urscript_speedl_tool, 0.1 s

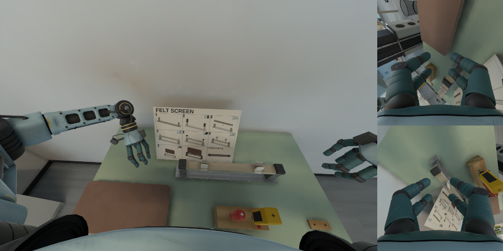R 442 368 151, -14 98 11, -62 0 -79, 35, tips 18 -25 131, 19 26 132, -19 25 131, -19 -25 131. L -195 508 222, 30 73 -62, -8 67 74, 34, tips 18 25 131, 19 -25 131, -19 -25 131, -19 25 131. Base. Camera 678, 0 78 63, 100 0 0

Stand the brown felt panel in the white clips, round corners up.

speedl(in_tool([0.000, 0.000, 0.000, 0.00, 0.00, 0.00]), a=5) # right
rq_move(176) # right
set_thumb([0.000, 0.000, 0.000]) # right
set_index([0.000, 0.000, 0.000]) # right
set_middle([0.000, 0.000, 0.000]) # right
set_ring([0.000, 0.000, 0.000]) # right
speedl(in_tool([0.215, 0.156, 0.054, 0.55, 0.05, -0.35]), a=5) # left
rq_move(176) # left
set_thumb([0.000, 0.000, 0.000]) # left
set_index([0.000, 0.000, 0.000]) # left
set_middle([0.000, 0.000, 0.000]) # left
set_ring([0.000, 0.000, 0.000]) # left
set_base([0.000, 0.000, 0.00])
